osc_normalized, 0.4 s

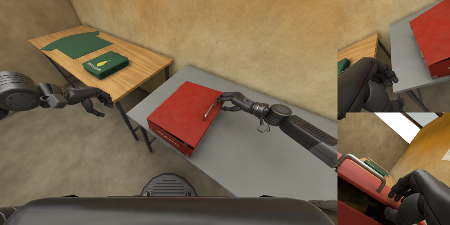R 463 -267 156, 42 55 -72, 44 58 69, 19, tips 15 30 124, 21 64 125, 4 65 126, -13 65 121, -27 67 109. L 362 256 243, 1 -19 -98, -91 41 -9, 32, tips 15 -23 124, 21 -70 126, 4 -70 125, -13 -70 122, -28 -72 110. Base. Head 0 52. Camera 77 0 601, 60 0 -80, 0 -100 0

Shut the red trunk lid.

[-0.002, -0.001, -0.015, 0.000, 0.000, 0.000, 0.64, -0.001, -0.008, -0.003, 0.000, 0.000, 0.000, 0.000, 0.000, 0.000, 0.000, 0.000, 0.000, 0.000, 0.000, 0.000, 0.000, 0.000, 0.000, 0.000, 0.000, 0.000, 0.33, 0.000, 0.000, 0.000, 0.000, 0.000, 0.000, 0.000, 0.000, 0.000, 0.000, 0.000, 0.000, 0.000, 0.000, 0.000, 0.000, 0.000, 0.000, 0.000, 0.000]
